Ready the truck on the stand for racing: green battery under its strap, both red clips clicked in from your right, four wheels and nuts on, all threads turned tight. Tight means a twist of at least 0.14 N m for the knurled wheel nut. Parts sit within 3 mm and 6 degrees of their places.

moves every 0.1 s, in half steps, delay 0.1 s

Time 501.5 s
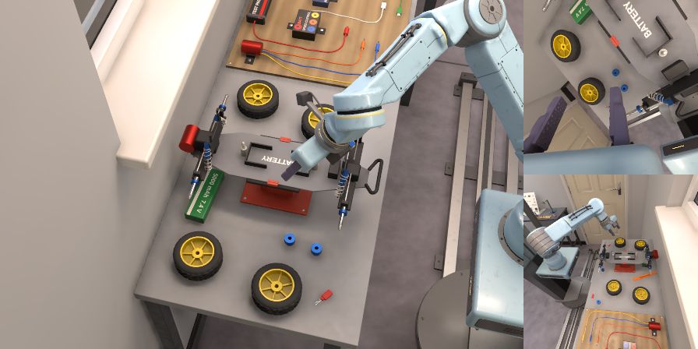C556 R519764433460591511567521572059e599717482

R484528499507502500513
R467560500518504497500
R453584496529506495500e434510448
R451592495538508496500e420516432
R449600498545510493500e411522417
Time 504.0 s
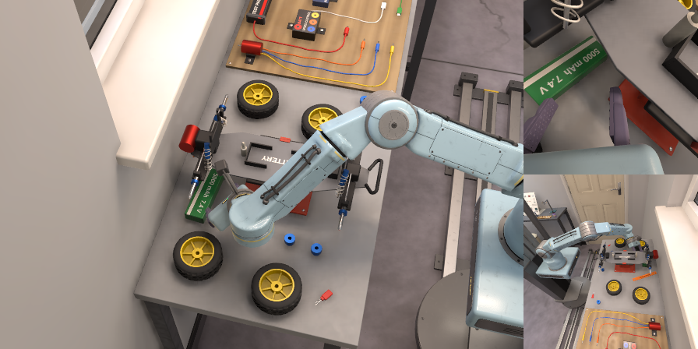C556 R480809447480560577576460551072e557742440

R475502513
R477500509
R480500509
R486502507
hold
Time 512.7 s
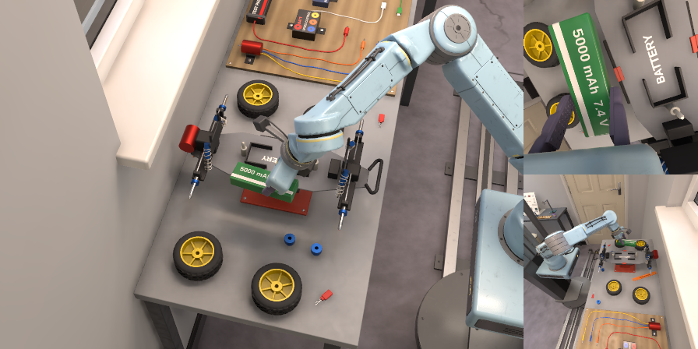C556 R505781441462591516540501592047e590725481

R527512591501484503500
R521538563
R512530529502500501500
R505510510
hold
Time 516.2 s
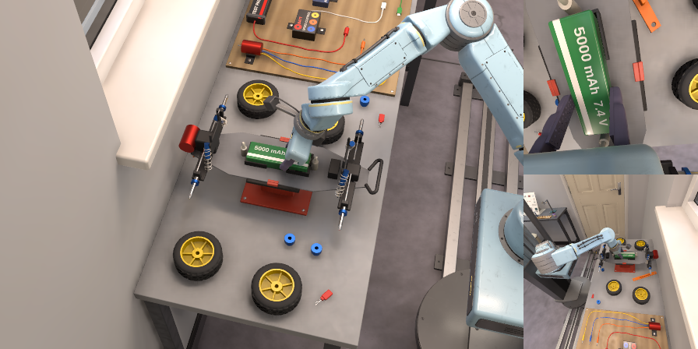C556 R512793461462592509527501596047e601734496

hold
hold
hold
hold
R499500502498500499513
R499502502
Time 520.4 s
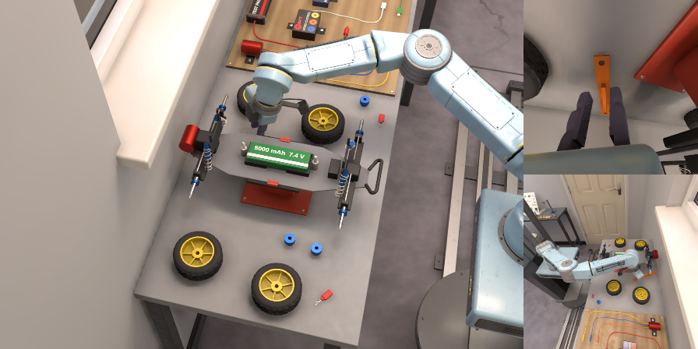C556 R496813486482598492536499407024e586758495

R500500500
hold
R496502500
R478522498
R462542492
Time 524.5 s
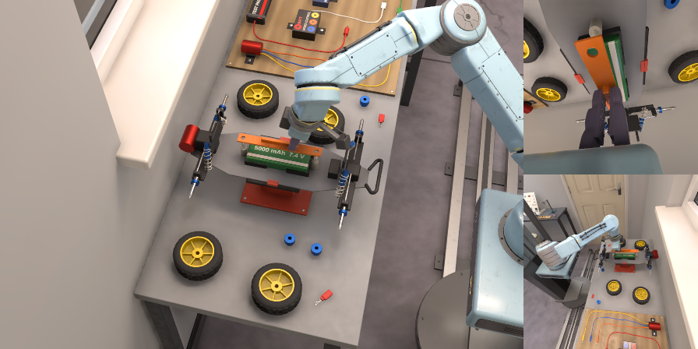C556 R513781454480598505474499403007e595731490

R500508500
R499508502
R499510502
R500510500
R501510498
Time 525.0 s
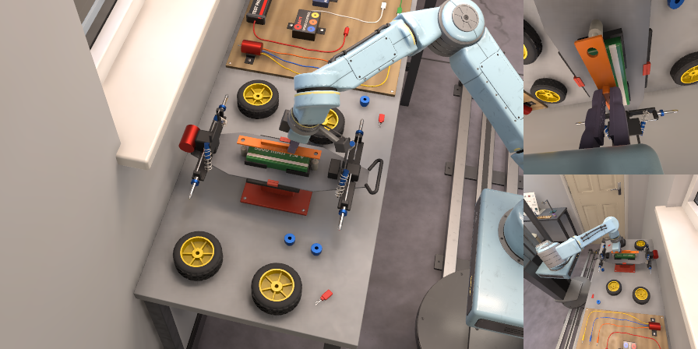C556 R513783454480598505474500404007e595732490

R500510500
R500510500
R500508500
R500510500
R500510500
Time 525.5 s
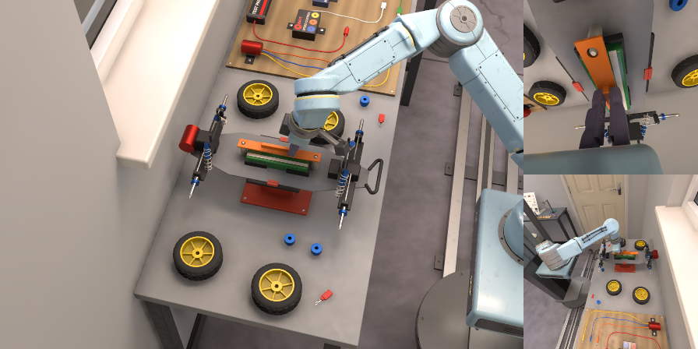C556 R513786454480598505474500403007e595733491

R500510500
R500510500
R500510500
R500510500
R500510500
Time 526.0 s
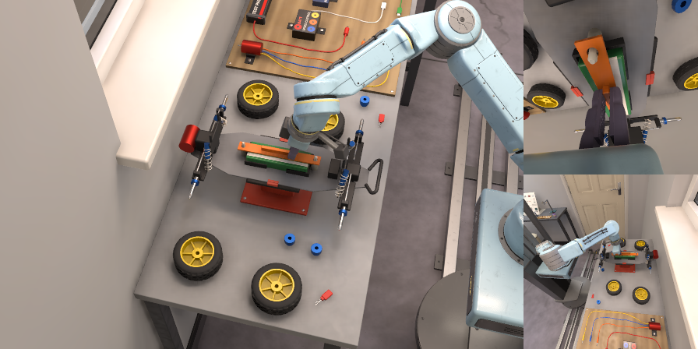C556 R513789454480598505474500403007e594734491

R500510500
R500514500
R500500500
hold
hold
hold
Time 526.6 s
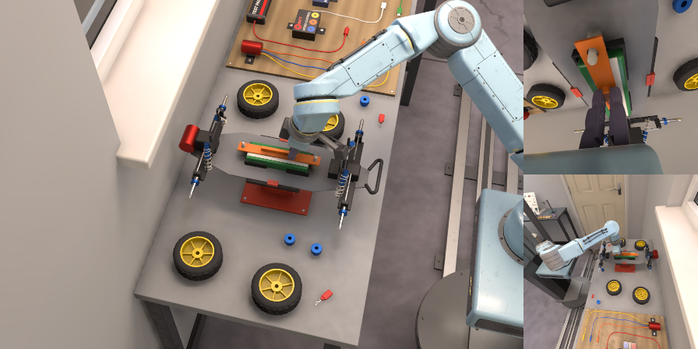C556 R513789454480598505474500403007e594734491

hold
R500500500500500500512
hold
hold
hold
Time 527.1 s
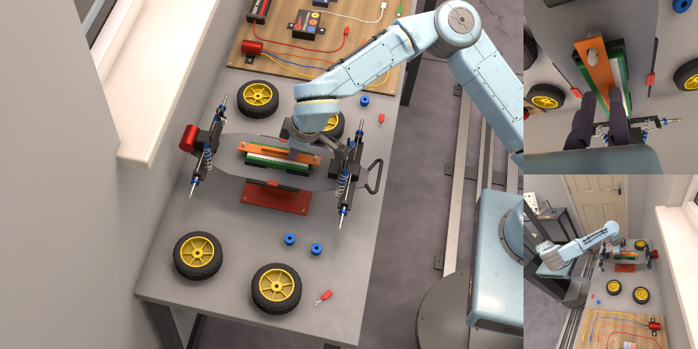C556 R513789454480598505474500403019e594734491

hold
R498500496
R497498493
R499482494
R499464497
R501454498
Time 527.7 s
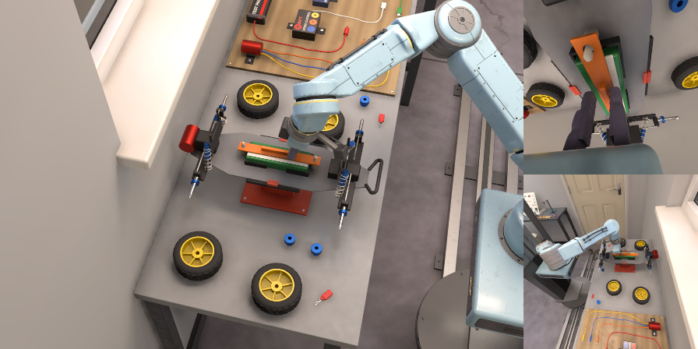C556 R513787453480598505474500403019e594733490

R500456500e505480492
R500472500
hold
hold
hold
hold
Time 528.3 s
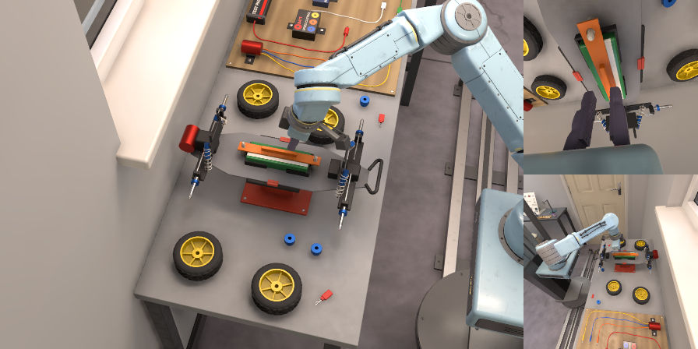C556 R513779453480598505474500403019e595729488

Re505480489
Re511458476
Re513448468
Re513448465
Re509452463
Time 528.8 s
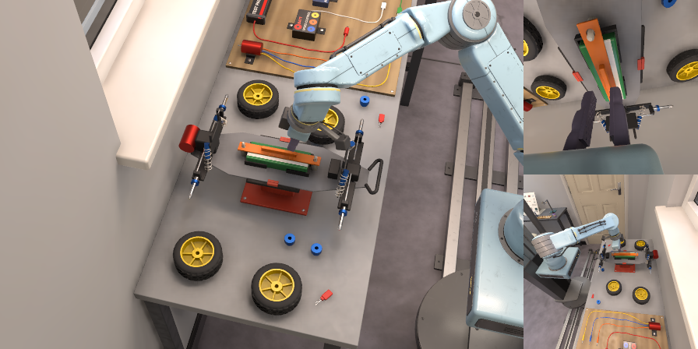C556 R513779453480598505474500403019e597719482

Re509452460
Re507456459
Re506458457
Re505462456
Re503464454
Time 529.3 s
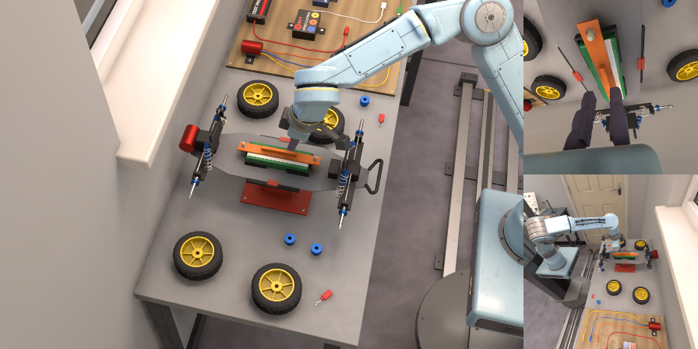C556 R513779453480598505474500404019e599710474

Re501468453
Re500470455
Re498474456
Re498476456
Re498478456
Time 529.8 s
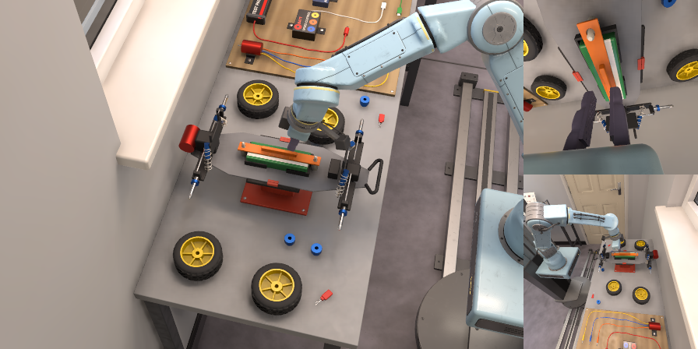C556 R513779453480598505474500404019e599700459

Re498480456
Re495484459
Re495486459
Re496488462
hold
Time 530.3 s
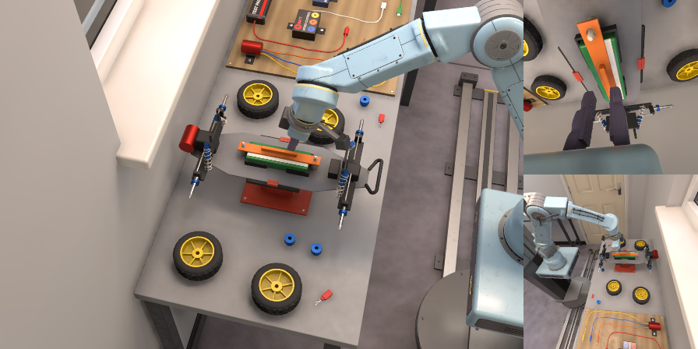C556 R513779453480598505474500403019e598696448

hold
hold
hold
R496510469494520501505
R493520436486542503500
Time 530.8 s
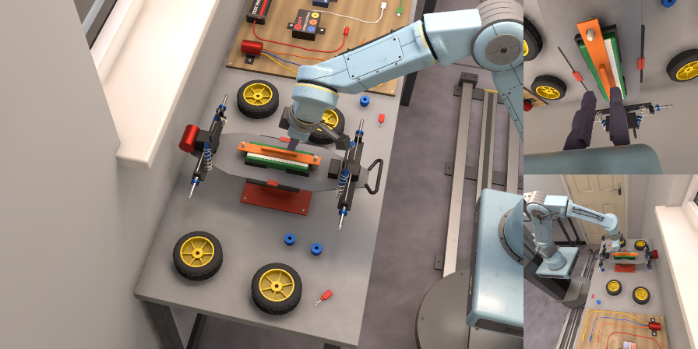C556 R513779452480598505472499404019e598695447

R495526416482556503500
R497530412479564503500
R501530410477568502500
R505528415477570499500
R507528419477570499500
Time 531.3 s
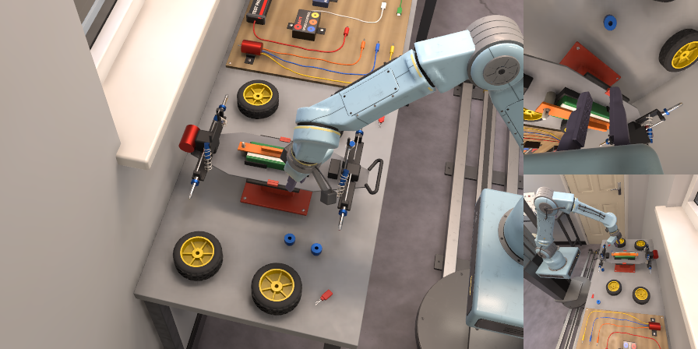C556 R512787429479598500425484436024e594695437

R510530421477570499500
R515532424477570499500
R516530430476568497500
R519532434476568497500
R523536439477568495500
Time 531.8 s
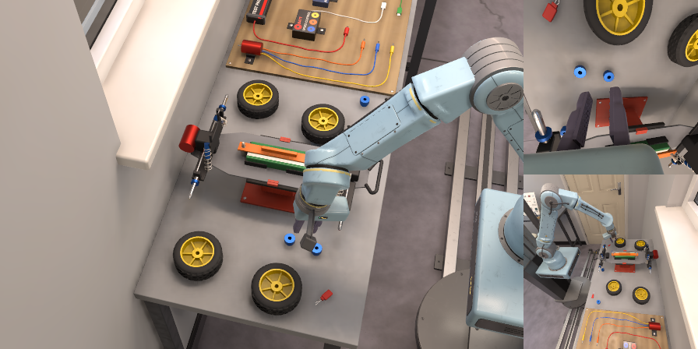C556 R515795409478597493403478499024e591695424

R526538441475570494500
R528544445475570494500
R534550451477568492500
R537558457475566491500
R534562469479558491500
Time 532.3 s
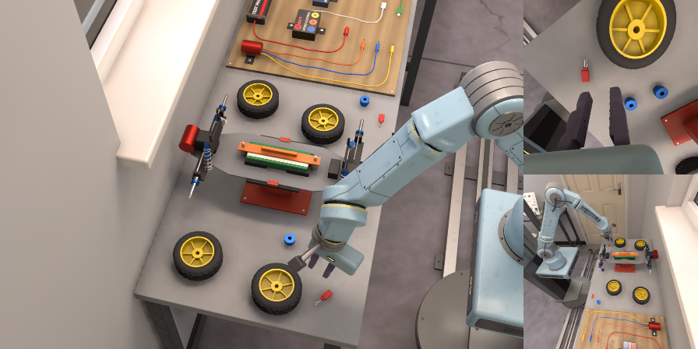C556 R523807394477596487422490562024e589696412

R528562482484548492500
R517538492491526496500
R508514498
hold
R500500500500500500500
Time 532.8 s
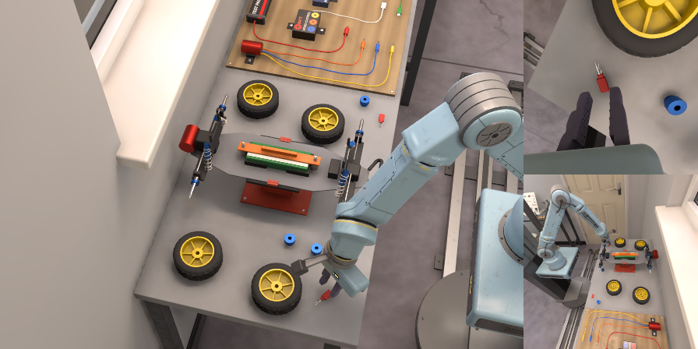C556 R529818390476596484443500582024e584700410

hold
R498504499500496500500
R499508497500492500500
R499510497500490500500
R501510498498490499500
R499512497498492499500
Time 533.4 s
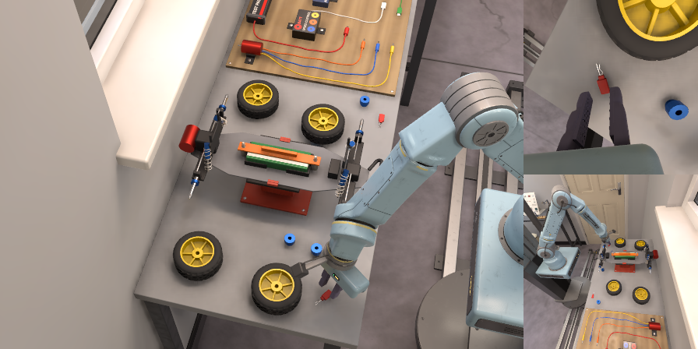C556 R528819390477596483439500580024e583701411

R498510499500492500500
R498510499
R500510500
R501512498
R500510500
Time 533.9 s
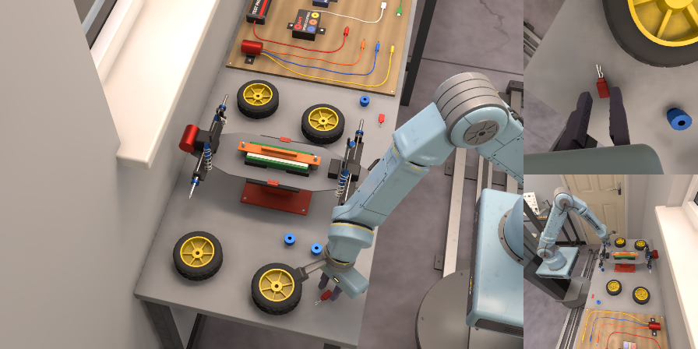C556 R528822390479596481435501576024e581703413

R500510500
R500510500
R500510500
R500510500
R500510500
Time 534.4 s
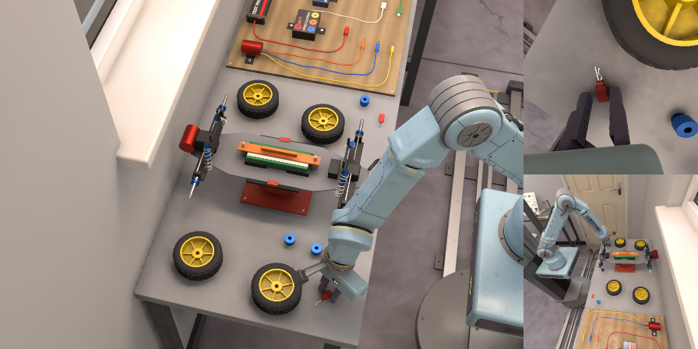C556 R528825390479596481435501576024e579705413

R500500500500500500476
hold
hold
hold
hold
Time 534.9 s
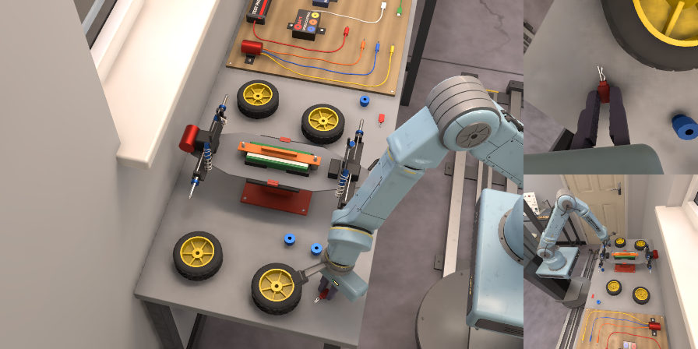C556 R528825390478596481435500576013e578705413

hold
R500498500
R500488500
R499474502
R492446505
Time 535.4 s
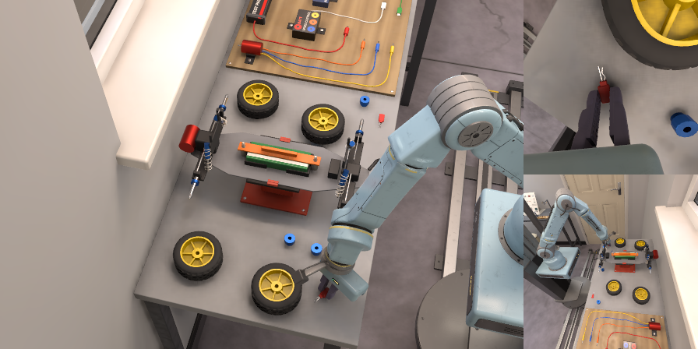C556 R528824390479596481435501576013e579705413

R484422511500498500500
R471404527500492500500
R456398546501484498500
R448402566501478498500
R448414581501474498500
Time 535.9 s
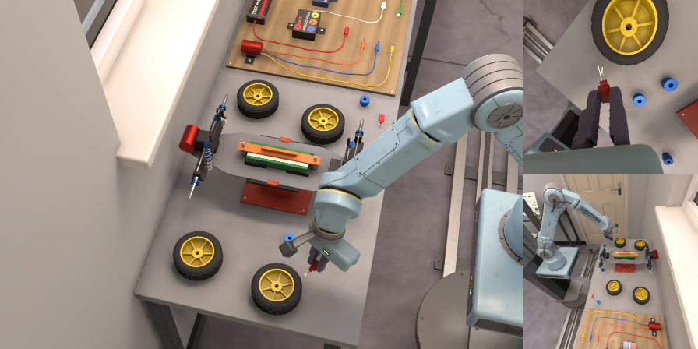C556 R521800397481596480429501570013e590696416

R453424591500474500500
R457432601500474500500e498506563
R463444609500474500500e492514564
R464454615500476500500e486520560
R466466616500478500500e478528560
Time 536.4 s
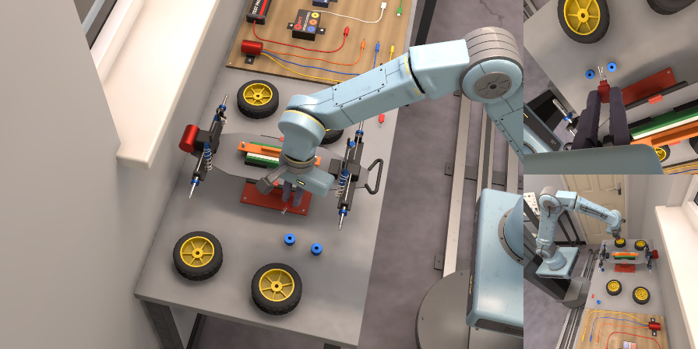C556 R509781424487596475414501551013e590696431

R466478620500478500500e471540564
R462494623500478500500
R457510622500480500500
R450532615499484502500
R446546603499486502500
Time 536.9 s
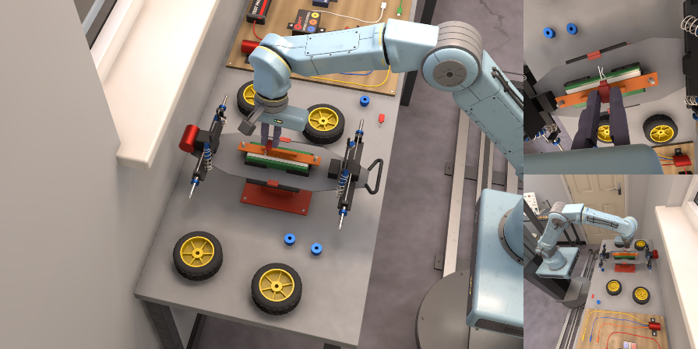C556 R499779457492596472406501533013e581709448

R450552582500490500500
R459548557502494501500
R474528529
hold
hold
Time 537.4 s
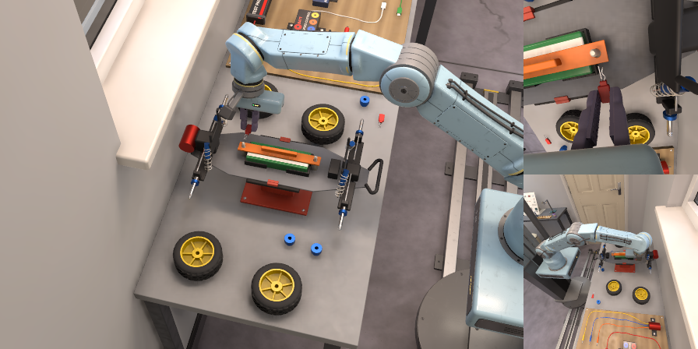C556 R489789473493596472404501526013e568732458

hold
hold
R499500497
R499498494
R498498492
R498498492
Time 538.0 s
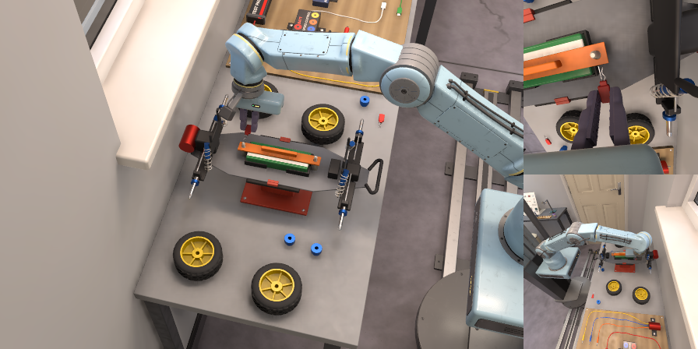C556 R488789473493596472404501527013e568731458

R498500492
R498500492
R497500491
R497500491
R498500489
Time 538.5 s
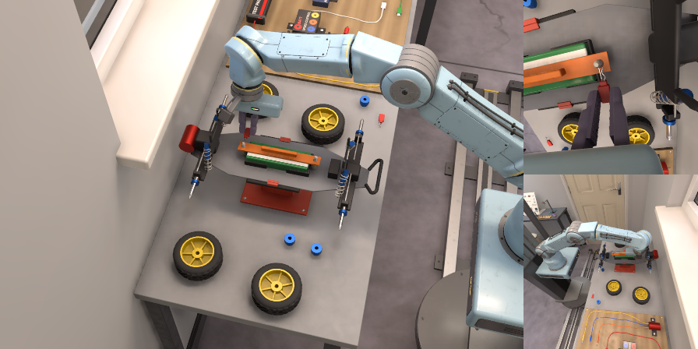C556 R488789470493596472404501526013e568731457

R499500490
R497500491
R497500491
R498500489
R498500489
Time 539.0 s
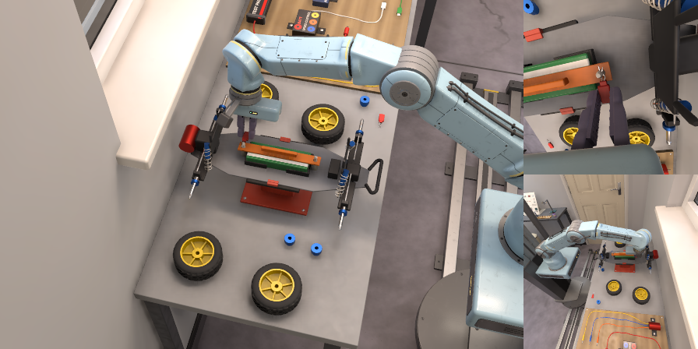C556 R487789468493596472404501527013e568730456

R498500489
R497500486
R495500482
R496498481
R496498481
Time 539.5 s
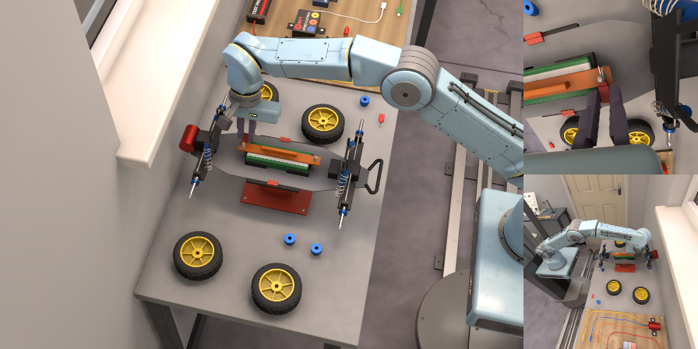C556 R487789467493596473404501527013e568730455

hold
hold
R497500493497500501500
R501500503
R501500506500500500500
R501500503
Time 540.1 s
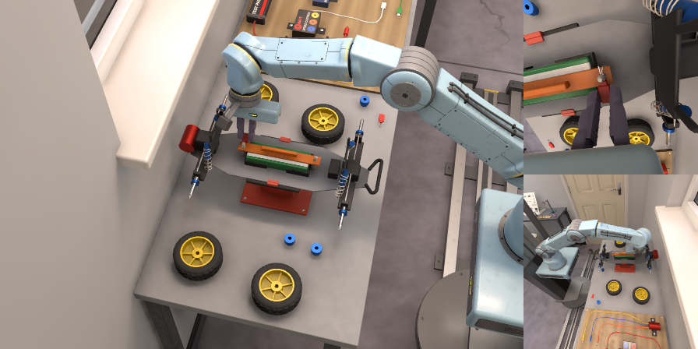C556 R487789467493596473404500526013e568730455

hold
hold
hold
R500500500500500500511
R498500499
R496500500
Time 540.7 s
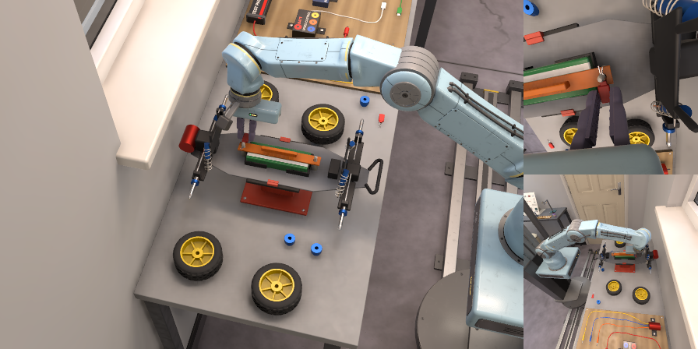C556 R487789467493596473404500527017e568730455

R494498501
R496484502
R497468501
R501460498
R500462500
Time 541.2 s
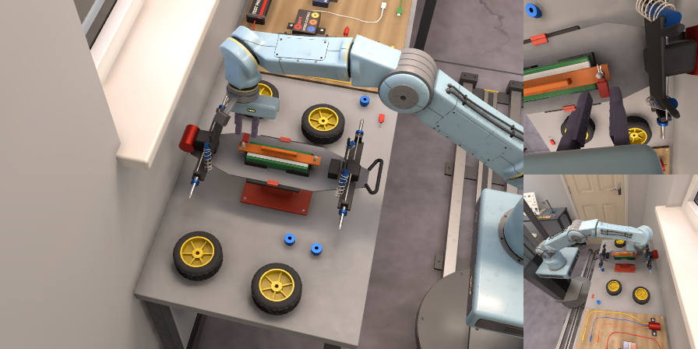C556 R486784467493596473404500527024e567731454

R500476500
hold
hold
hold
R522508521504480505500
R545518545511458509500
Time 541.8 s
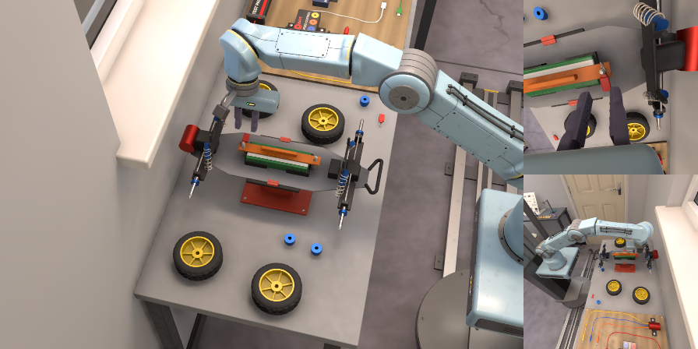C556 R486780467493596473404500527024e567730453

R563522557516444512500
R566526549519436512500e555450533
R568526546520432510500e555454533
R567526543518430509500e550460525
R563526535517430506500e545464519
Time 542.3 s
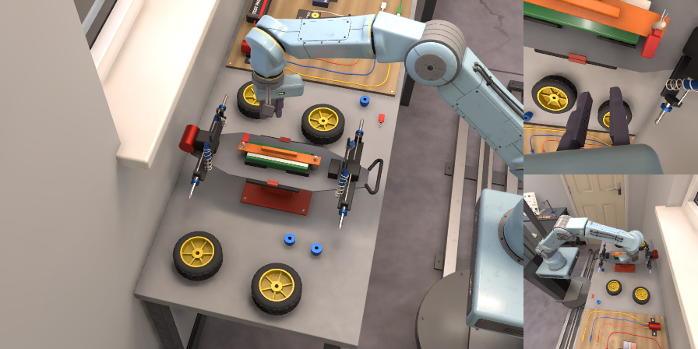C556 R502786480495598483404490475024e580718461

R562526533518430505500e543470518
R562524530517430504500
R561524527516430501500
R559524526517430499500
R559524526518430497500
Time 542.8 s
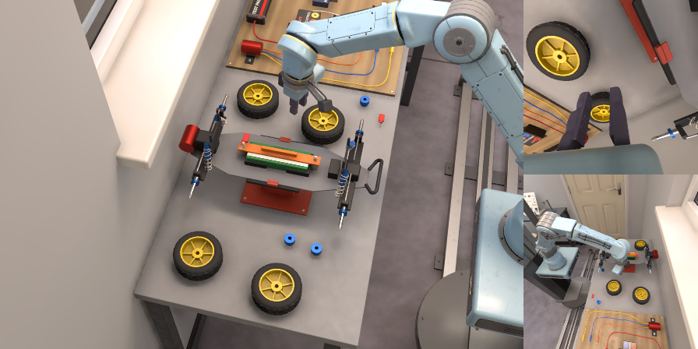C556 R520794489497600497447496415024e594709467

R559524526517430496500
R559522523516432494500
R560524522515430491500
R559522523515430491500
R560524524515430488500
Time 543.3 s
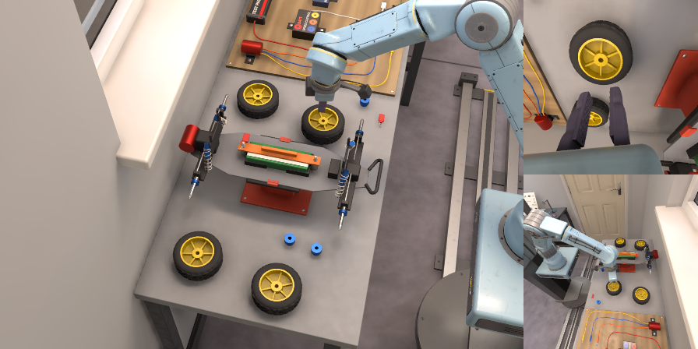C556 R535800495499600510504510401024e601705468

R560524522514432485500e530490512
R561524520514432485500
R564526522514432483500
R565526520513432480500
R567528522514432478500
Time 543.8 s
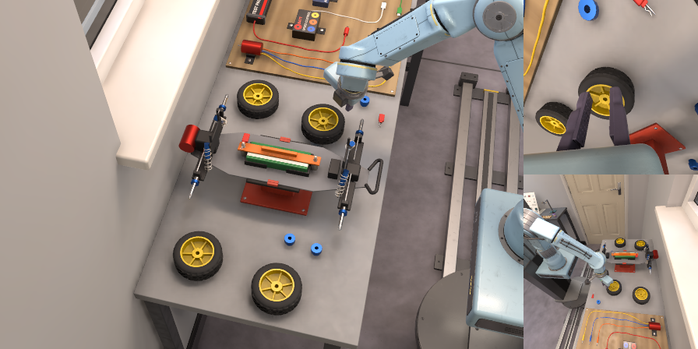C556 R552807501501597523565517426024e609702471

R574530521512432477500
R575534520512434477500
R574536519511444479500
R564530515507456481500
R540518509503474488500
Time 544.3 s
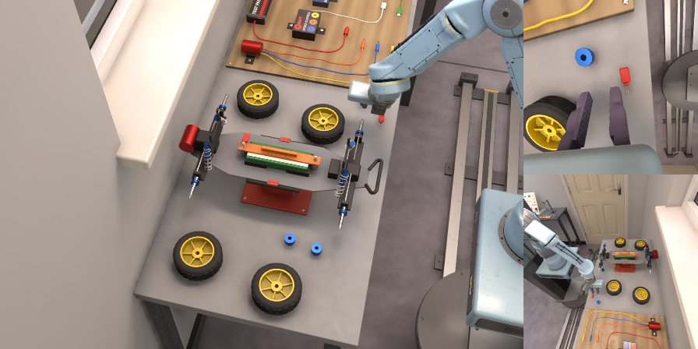C556 R571815506503594535598505479024e612700471

R514506504502492497500
hold
R498500499
hold
R501504498500506500500
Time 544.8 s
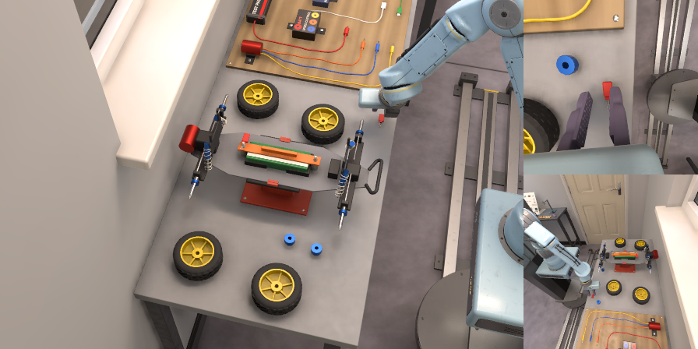C556 R576818508504593537600500491024e612700471

R503508499500510500500
R501510498500512500500
R502510497500512500500e495508508
R502510497500512500500e495508508
R504510498500512500500e494508506
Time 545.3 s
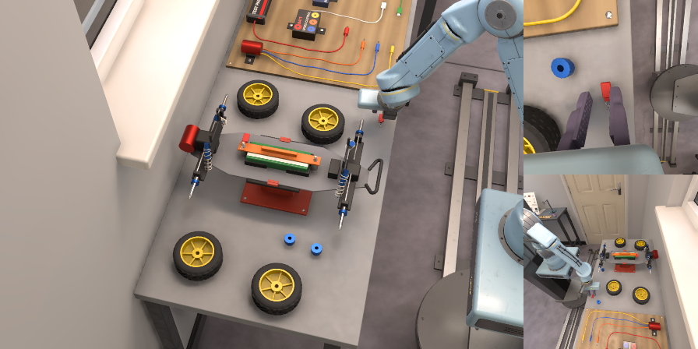C556 R577819507507593537598500483024e611701472

R501510498
R500510500
R500510500
R500510500
R500512500
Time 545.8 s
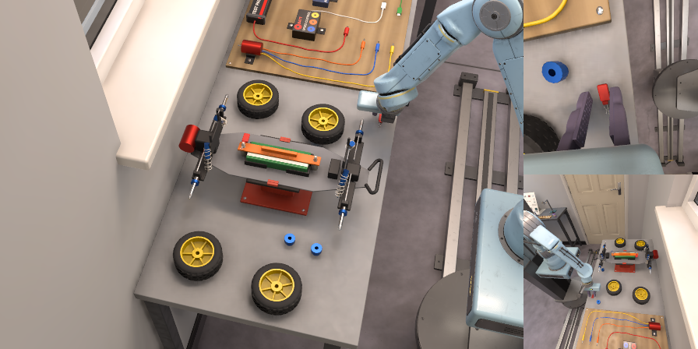C556 R577822507509593537597500477024e609703473

R500512500
R500510500
R500508500
R500508500
R500508500500500500476
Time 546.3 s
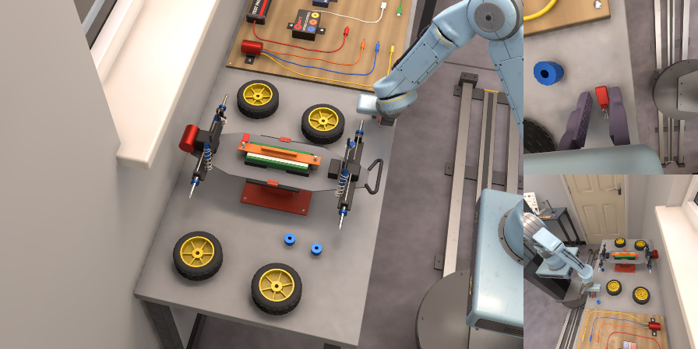C556 R577825507509593537597500478024e608705474

R500500500
hold
hold
hold
hold
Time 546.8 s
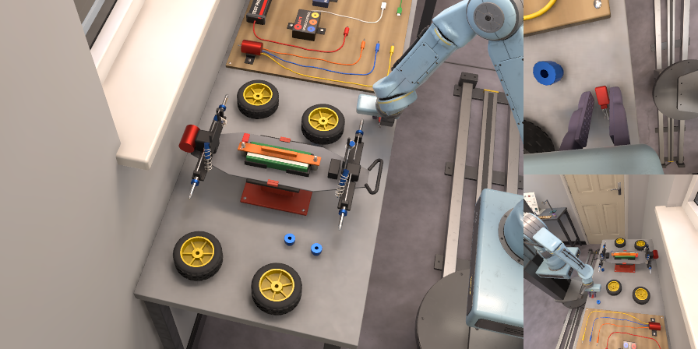C556 R577825507509593537597500478018e607705474

hold
R500488500
R498474499
R489454498
R477438495
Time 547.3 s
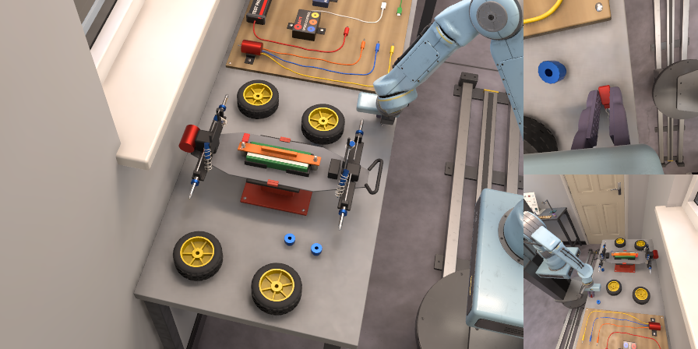C556 R577822507509593537597500478013e609703473

R455426485500502500500
R434422474
R419430463500502500500
R419442453
R417452440500502500500
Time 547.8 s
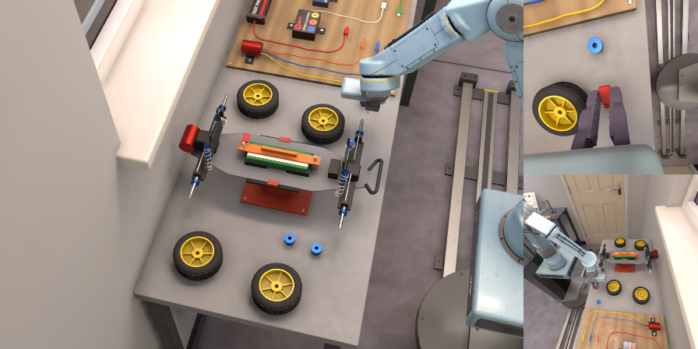C556 R561802500509593537597500476013e610696462

R421460430e467502474
R426466419500502500500e465504473
R434472415
R438476408500502500500
R443480407
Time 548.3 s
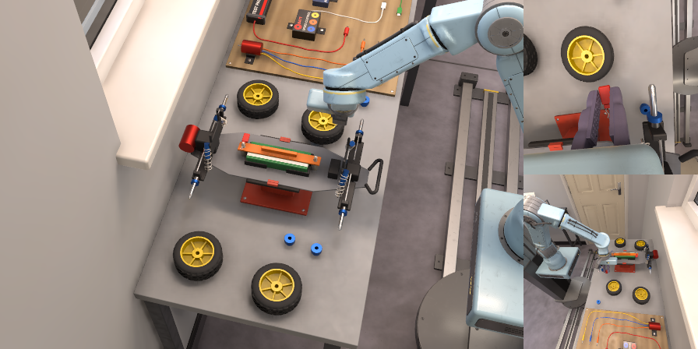C556 R542793482510593537597500475013e603696456

R455484419
R466488435
R480492464
R493498486
hold
